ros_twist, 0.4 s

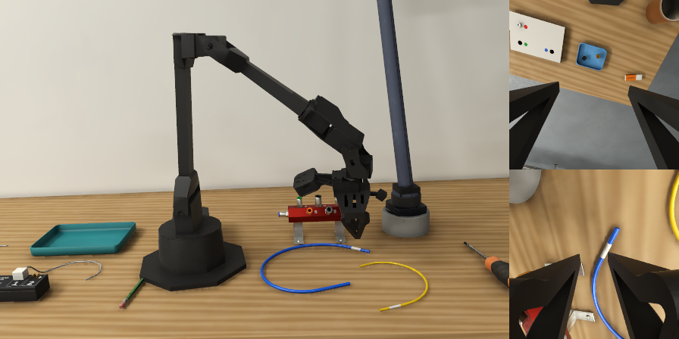R 76 -140 44, -27 11 -96, 91 -28 -29, 26. L 300 467 321, 2 -5 -100, -2 100 -5, 66. Camera 981 -438 437, -96 11 -26, 13 99 -6

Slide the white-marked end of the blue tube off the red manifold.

right_twist: {linear: {x: -0.009, y: 0.009, z: -0.027}, angular: {x: -0.02, y: 0.01, z: 0.00}}
right_gripper: {position: 0.026}
left_twist: {linear: {x: 0.000, y: 0.000, z: 0.000}, angular: {x: 0.00, y: 0.00, z: 0.00}}
left_gripper: {position: 0.066}
